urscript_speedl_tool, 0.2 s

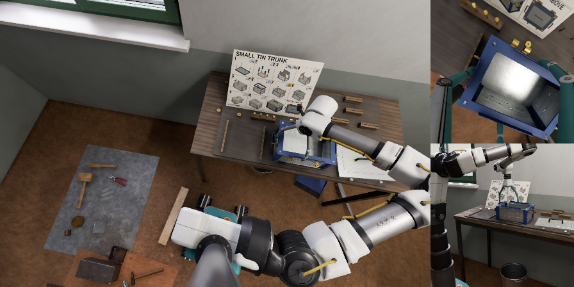R 365 921 376, 2 100 4, 98 -2 -21, 174, tips 0 -77 203, 90 46 195, -92 46 194. Base. Camera 1050, 0 93 36, 100 1 0

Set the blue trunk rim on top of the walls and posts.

speedl(in_tool([-0.001, 0.000, 0.020, 0.00, 0.00, 0.00]), a=5)
rq_move(23)
set_thumb([0.000, 0.000, 0.000])
set_index([0.000, 0.000, 0.000])
set_middle([0.002, 0.006, 0.000])
set_base([0.000, 0.000, 0.00])
